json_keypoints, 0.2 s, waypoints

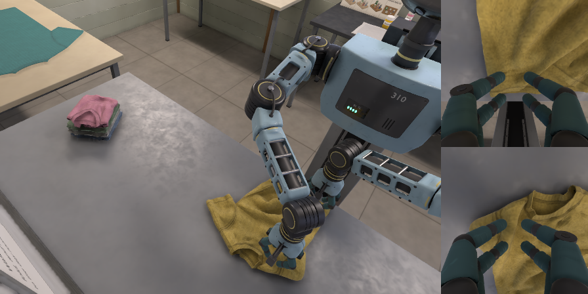R 530 4 61, 0 0 -100, -1 -100 0, 19, tips 19 -18 129, 19 17 129, -19 17 129, -19 -17 129. L 296 7 61, 0 0 -100, -1 -100 0, 25, tips 19 20 131, 19 -20 130, -19 -20 130, -19 20 131. Base. Camera 884 14 787, -56 -38 -74, -64 77 9
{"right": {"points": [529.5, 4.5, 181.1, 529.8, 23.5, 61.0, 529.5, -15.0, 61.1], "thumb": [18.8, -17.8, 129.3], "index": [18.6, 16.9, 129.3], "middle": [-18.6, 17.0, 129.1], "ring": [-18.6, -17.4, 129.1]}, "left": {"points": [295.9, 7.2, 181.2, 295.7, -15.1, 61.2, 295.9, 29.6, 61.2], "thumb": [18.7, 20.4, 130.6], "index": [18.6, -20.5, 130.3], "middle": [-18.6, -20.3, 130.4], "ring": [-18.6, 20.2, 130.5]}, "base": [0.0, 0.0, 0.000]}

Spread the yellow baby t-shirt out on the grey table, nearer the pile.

{"right": {"points": [527.3, 5.2, 162.5, 527.6, 28.6, 42.5, 527.7, -18.6, 42.6], "thumb": [18.8, -21.8, 131.3], "index": [18.6, 22.1, 131.9], "middle": [-18.6, 22.2, 131.7], "ring": [-18.6, -21.6, 130.6]}, "left": {"points": [292.6, 11.2, 161.9, 292.6, -11.9, 41.9, 292.3, 34.4, 41.9], "thumb": [18.7, 21.1, 131.1], "index": [18.6, -21.9, 130.9], "middle": [-18.6, -21.5, 131.0], "ring": [-18.6, 21.7, 131.1]}, "base": [-0.1, -0.3, 0.000]}
